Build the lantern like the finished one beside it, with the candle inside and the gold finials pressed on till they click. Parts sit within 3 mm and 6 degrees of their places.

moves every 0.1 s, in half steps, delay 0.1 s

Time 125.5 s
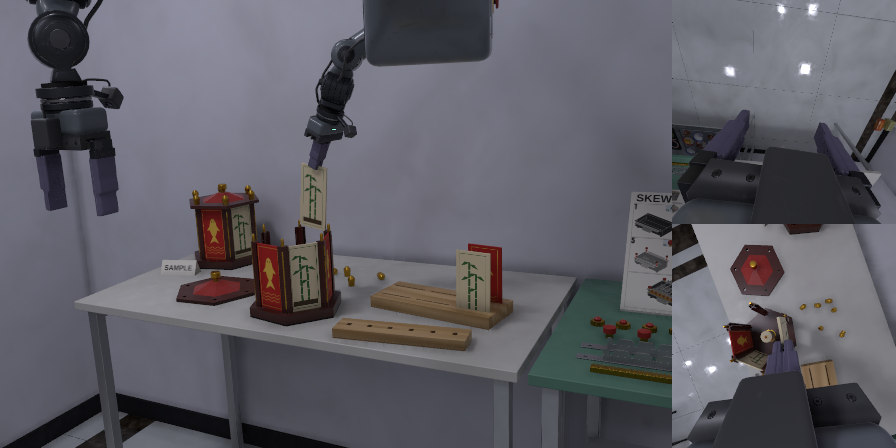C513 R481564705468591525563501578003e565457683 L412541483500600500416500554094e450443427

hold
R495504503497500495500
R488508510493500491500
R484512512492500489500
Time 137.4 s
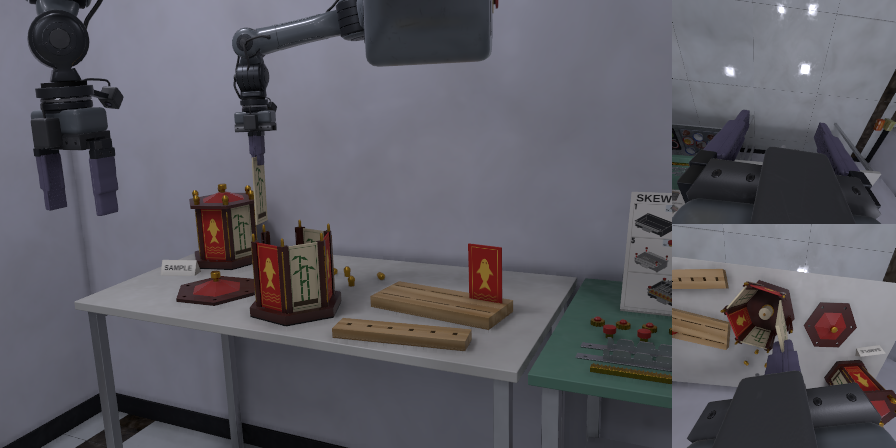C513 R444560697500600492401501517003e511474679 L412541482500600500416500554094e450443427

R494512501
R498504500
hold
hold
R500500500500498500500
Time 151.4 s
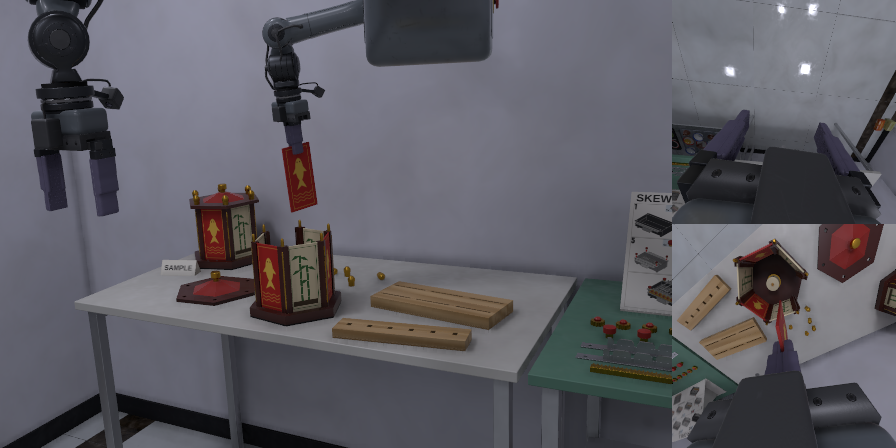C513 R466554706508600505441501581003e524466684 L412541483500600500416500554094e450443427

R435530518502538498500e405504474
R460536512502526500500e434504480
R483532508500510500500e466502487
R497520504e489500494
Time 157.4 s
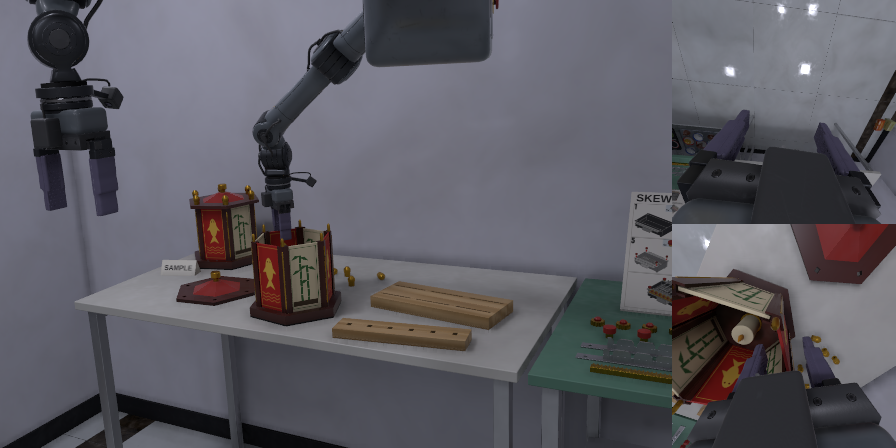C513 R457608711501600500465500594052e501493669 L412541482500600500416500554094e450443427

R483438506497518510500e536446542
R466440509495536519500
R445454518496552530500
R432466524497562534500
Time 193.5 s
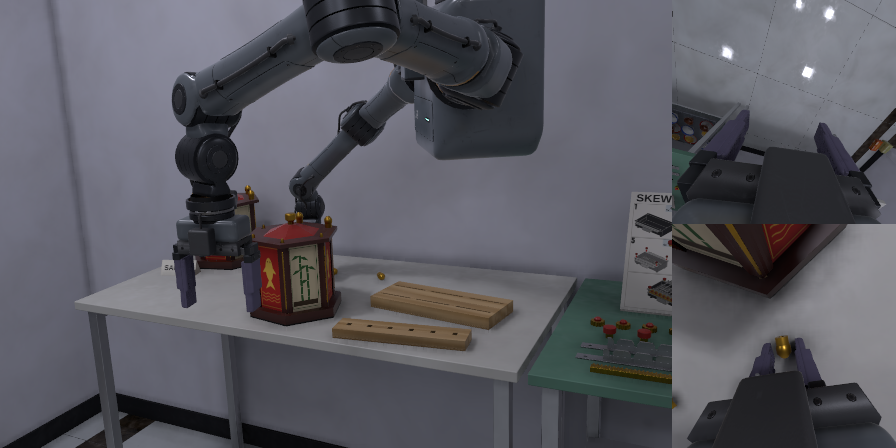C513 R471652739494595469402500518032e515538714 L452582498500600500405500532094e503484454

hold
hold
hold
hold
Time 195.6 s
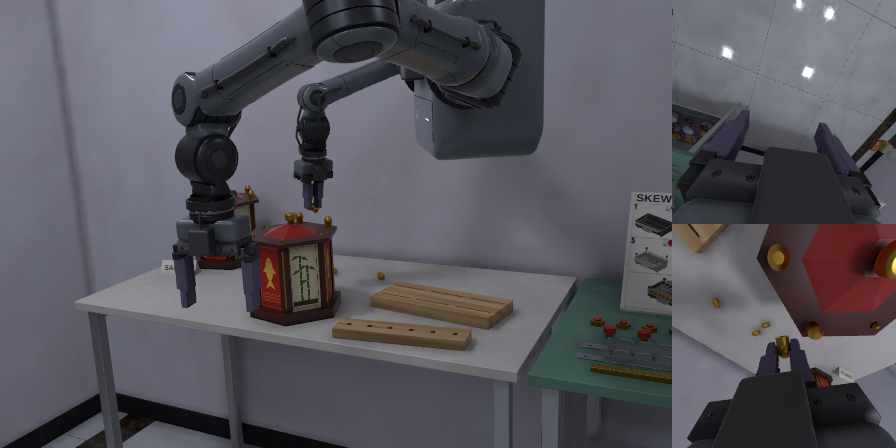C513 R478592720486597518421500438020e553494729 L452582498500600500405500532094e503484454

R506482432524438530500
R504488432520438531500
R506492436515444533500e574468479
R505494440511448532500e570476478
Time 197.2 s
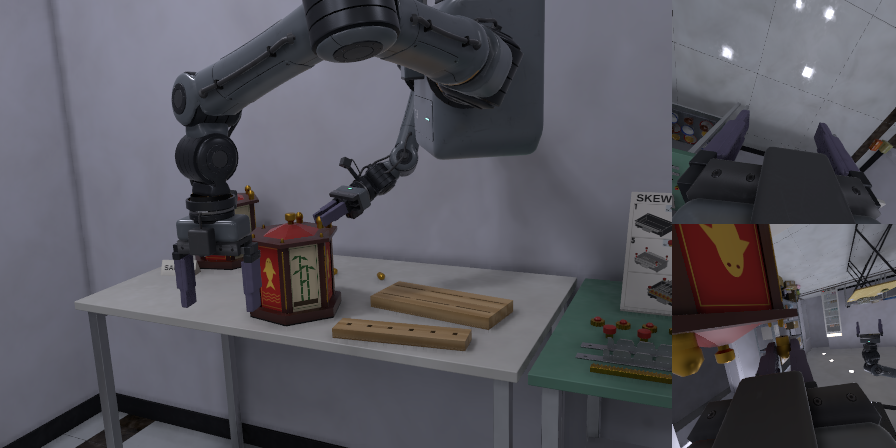C513 R483593674428532438565500424020e559499729 L452582498500600500405500532094e503484454

hold
R498500500
hold
hold
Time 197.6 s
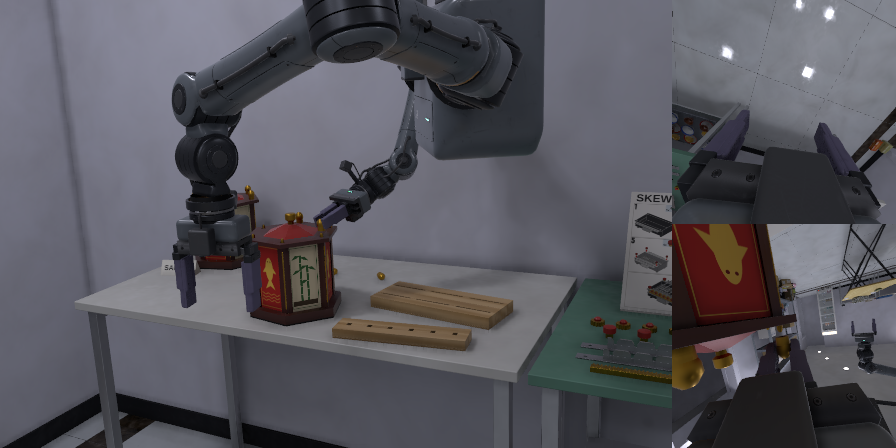C513 R483594674428531438566500425020e558499729 L452582498500600500405500532094e503484454

hold
hold
R500508502
R499516504
R500518502e475514502
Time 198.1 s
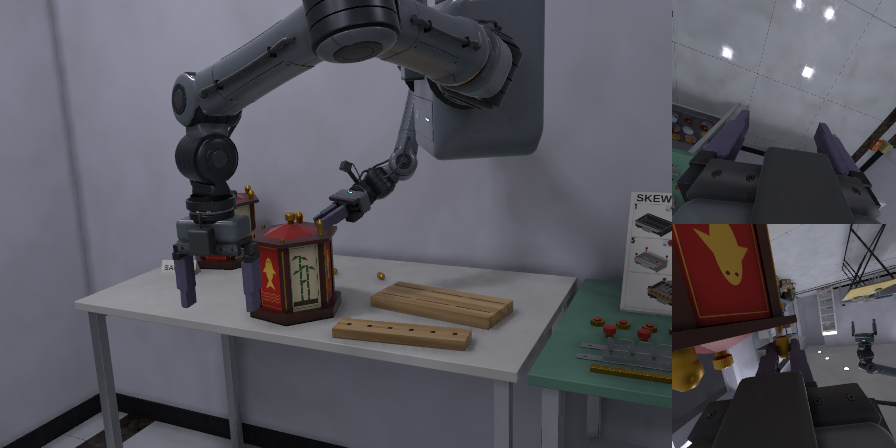C513 R483595674428531438566500425020e557501729 L452582498500600500405500532094e503484454

R500516500e477512503
R500510500e488508502
Re496502499
hold
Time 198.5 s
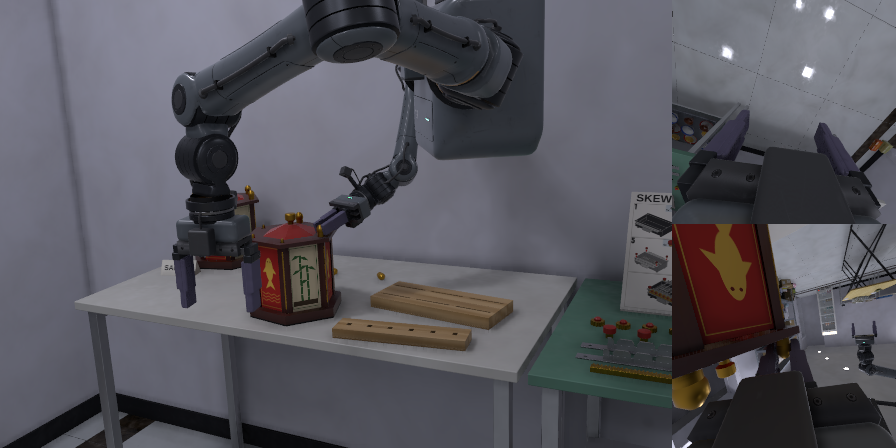C513 R483597674428531438566500425020e553502729 L452582498500600500405500532094e503484454

hold
R502506500502500498500
R504510501503500496500
R506514503503502494500
R506516503e492500501
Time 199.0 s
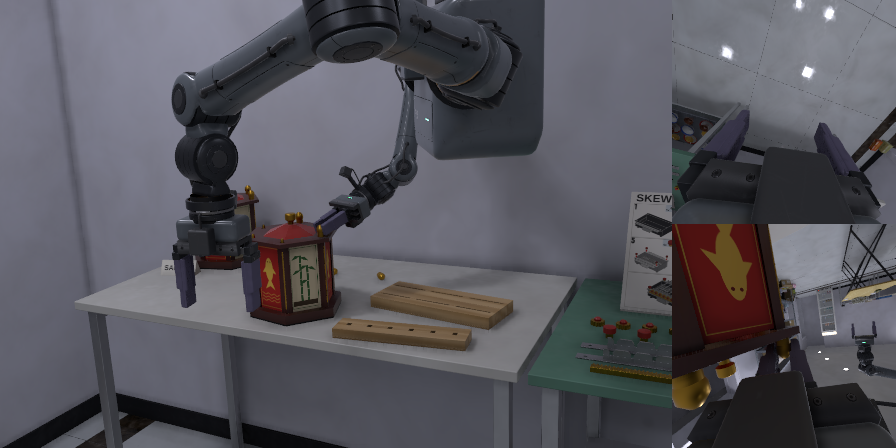C513 R483597674428531438565500424020e553502729 L452582498500600500405500532094e503484454

R506516501503500494500e490500500 Le500496500
hold
hold
hold
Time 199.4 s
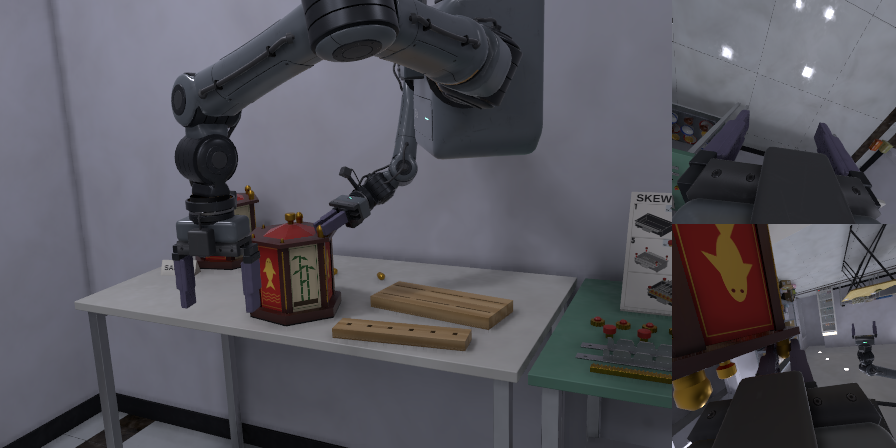C513 R483598674428531438566500425020e552502729 L452583498500600500405500532094e503484454

hold
R502508500502500498500
R500502500500500500500
hold
R500500500
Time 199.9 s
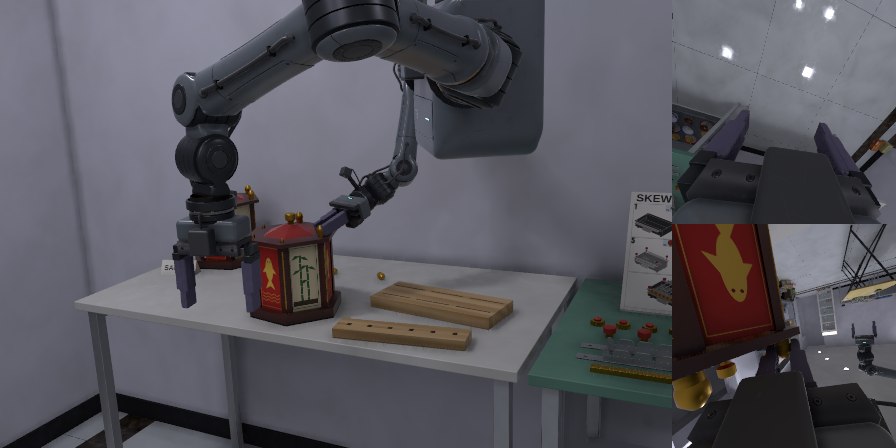C513 R483598674428531438566500425020e552502729 L452582498500600500405500532094e503484454

hold
hold
R500500500500500500512
hold
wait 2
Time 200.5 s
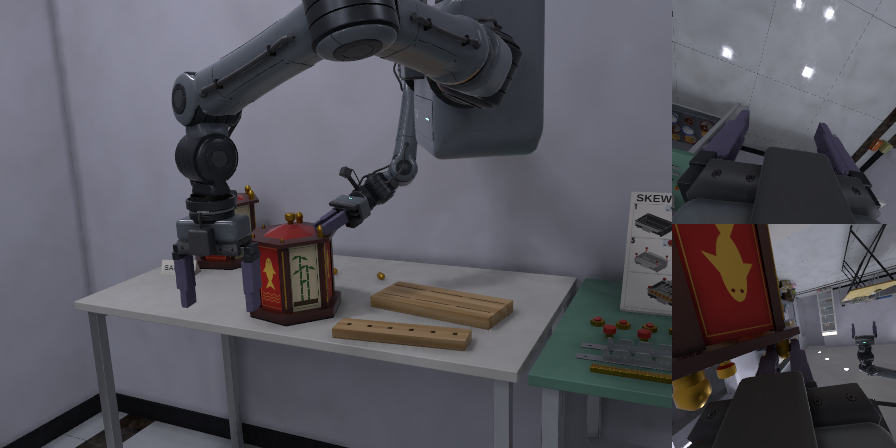C513 R483598674428531438566500425031e552502729 L452582498500600500405500532094e503484454

hold
hold
R500490500
R500472500
R512460512502500498500
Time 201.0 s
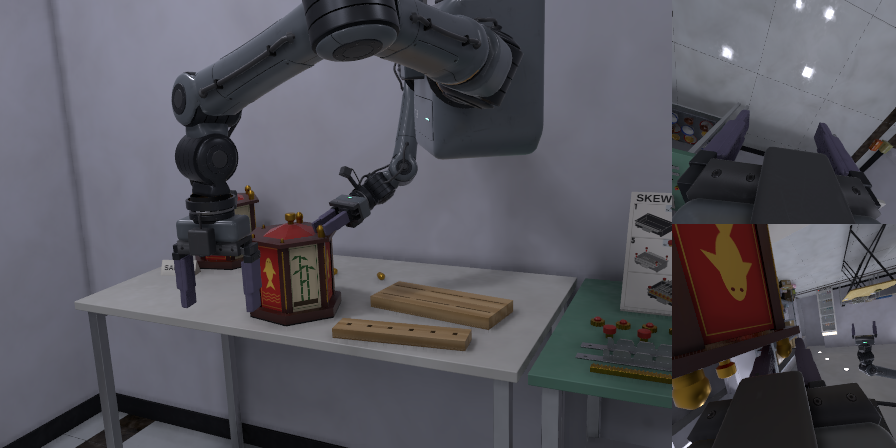C513 R483596674428531438566500425032e554499729 L452582498500600500405500532094e503484454

R536460530507500493500
R555478551510502489500
R558504569512502486500
R550528582513500484500
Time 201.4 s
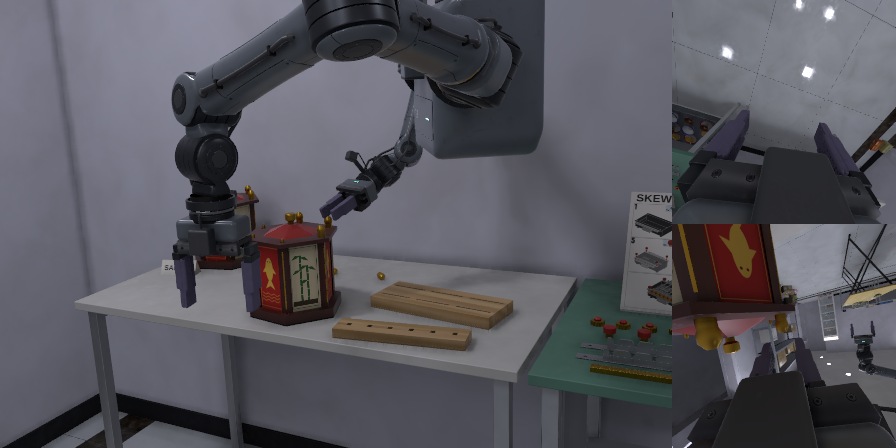C513 R492590683430539441565500424032e565487726 L452582498500600500405500532094e503484454

R539542589513500484500
R527550589515500484500
R515558589515502484500
R503562587513502484500e483528508
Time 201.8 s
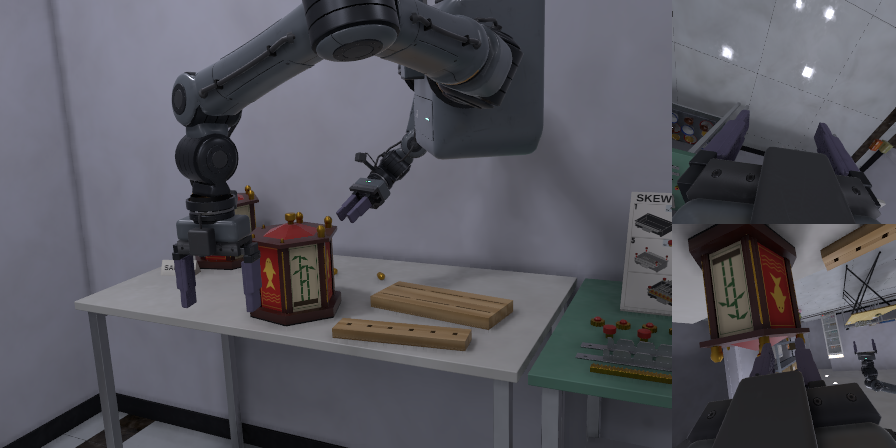C513 R500599703436554446565500424032e563487727 L452582498500600500405500532094e503484454

R495564586513500484500
R487564585515502484500
R480564582515502484500
R474566579513502484500
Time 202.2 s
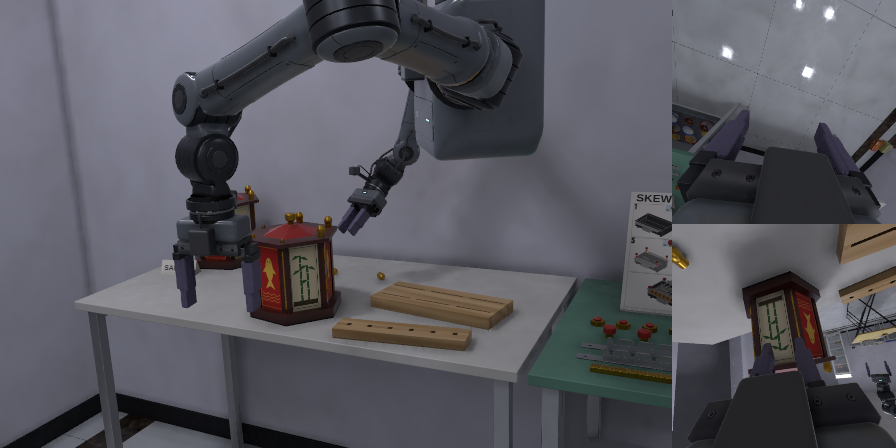C513 R498614722443567452564500423032e556496729 L452582498500600500405500532094e503484454

R470566578512502486500
R464566576512500486500
R461568573515500484500
R458566564514502486500
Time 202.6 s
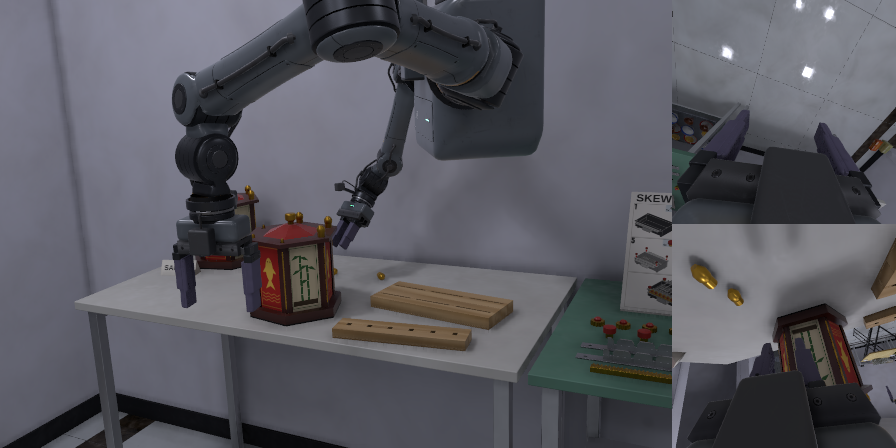C513 R491628739451577459564499423032e544509729 L452582498500600500405500532094e503484454

R461564555512502488500
R472554540510502489500
R483538522
R495524509502500498500
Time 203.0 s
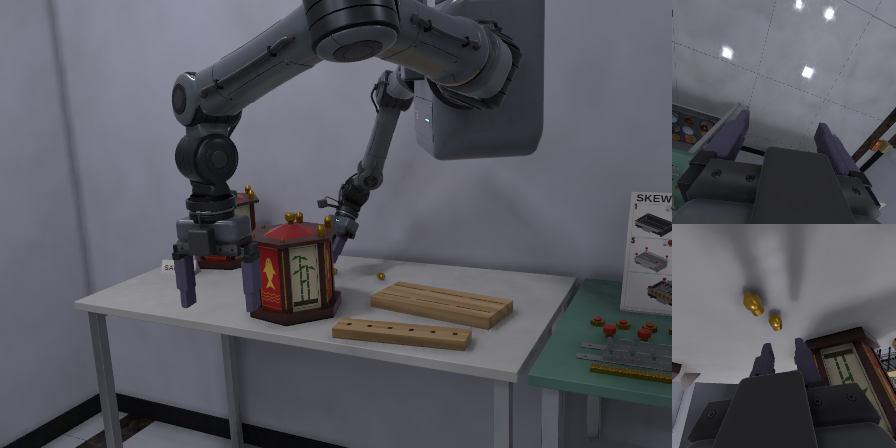C513 R483641750457583465563500422032e535522726 L452582498500600500405500532094e503484454

hold
R500502500
hold
hold
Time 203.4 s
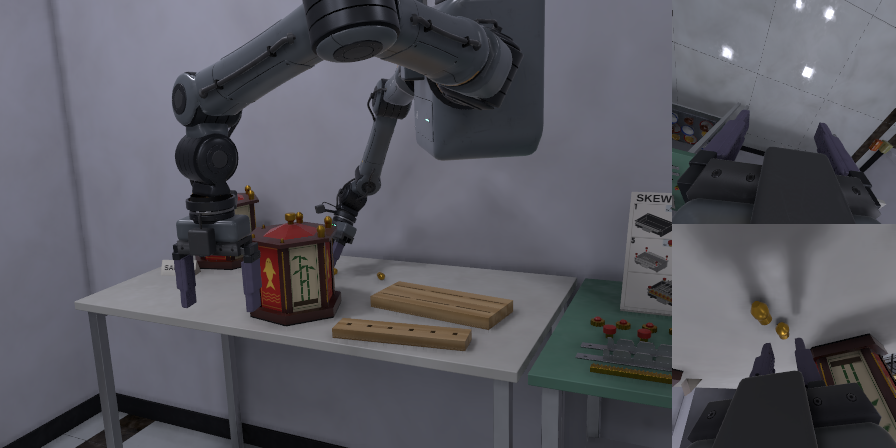C513 R483643750458584465563500422032e534524726 L452582498500600500405500532094e503484454

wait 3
R498520498500500498500
R497538495
R497540493
R500532498
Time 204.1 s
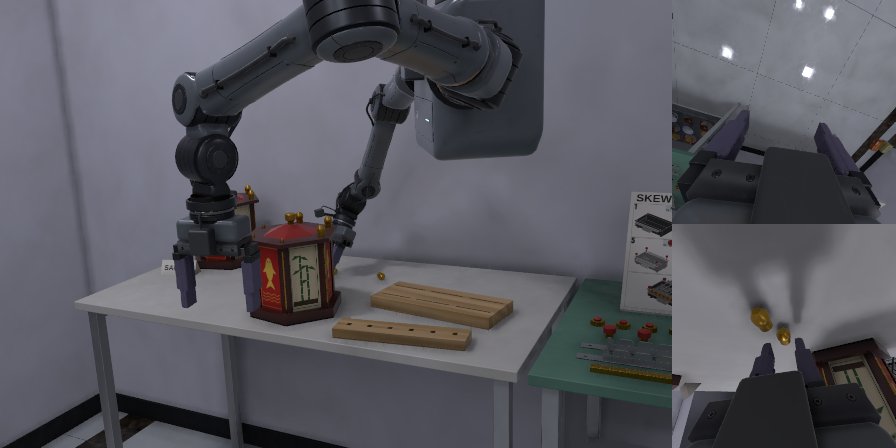C513 R482648750458584465563499423032e532531723 L452582498500600500405500532094e503484454

R500518502
R500506500
hold
hold
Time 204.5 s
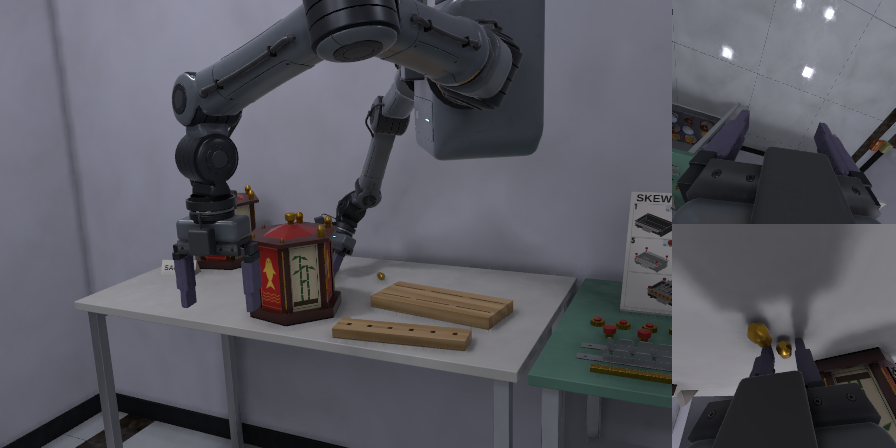C513 R482651749458584465563500423032e532534722 L452582498500600500405500532094e503484454

R500500500502500500469
hold
hold
hold
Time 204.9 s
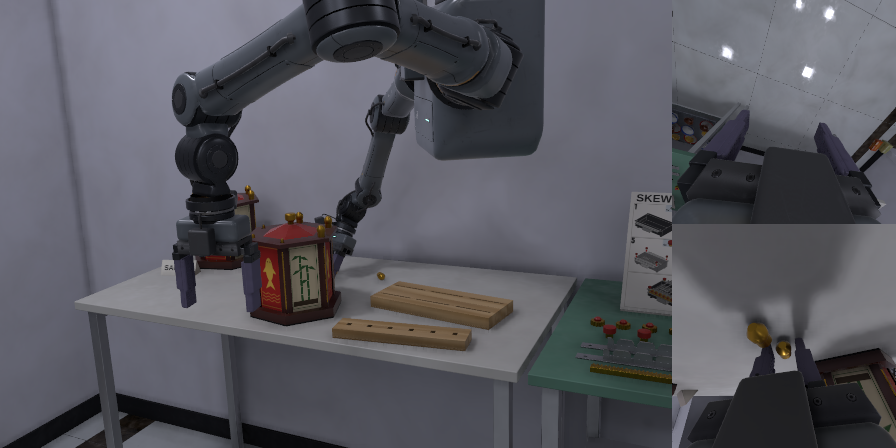C513 R482651750458584466563500422032e532534722 L452582498500600500405500532094e503484454

R500500500
hold
hold
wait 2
Re512496504
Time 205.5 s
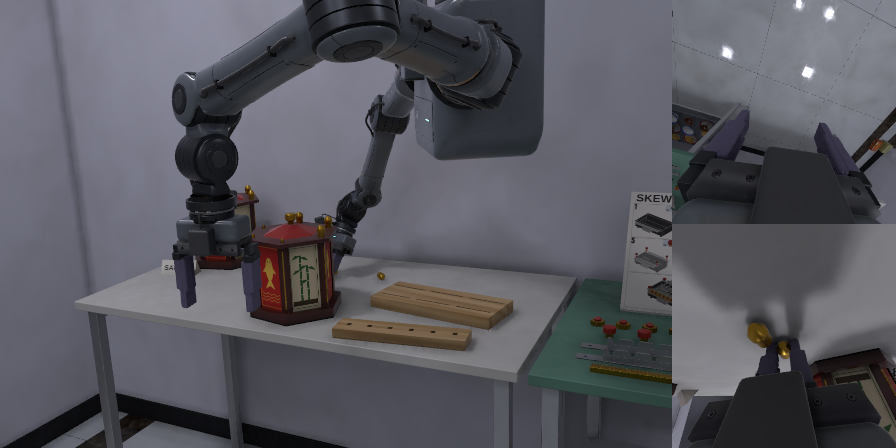C513 R482651750458584466563500423020e532534722 L452582498500600500405500532094e503484454

hold
Re514498504
hold
Re512500502
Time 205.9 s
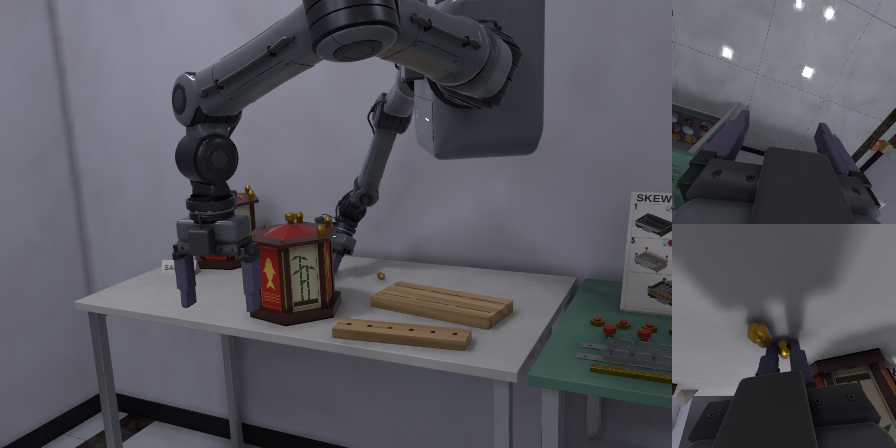C513 R482651750458584466563500422020e535533723 L452582498500600500405500532094e503484454

hold
Re512504502
hold
Re510506500
